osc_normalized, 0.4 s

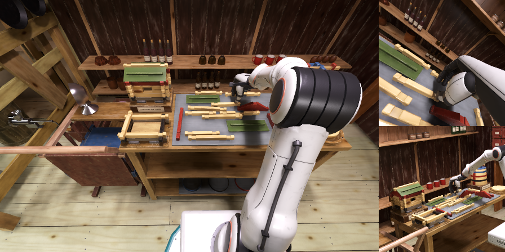R 766 -126 66, 17 0 -98, 98 -1 17, 25, tips 21 43 177, 34 90 178, 9 90 178, -14 57 94, -30 55 85. Base. Camera 21 155 634, 67 -1 -74, -1 -100 0

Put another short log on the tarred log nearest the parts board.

[-0.086, 0.211, -0.004, -0.006, 0.236, 0.060, 0.64, 0.000, 0.000, 0.000, 0.000, 0.000, 0.000, 0.000, 0.000, 0.000, 0.000, 0.000, 0.000, 0.000, 0.000, 0.000, 0.000, 0.000, 0.000]
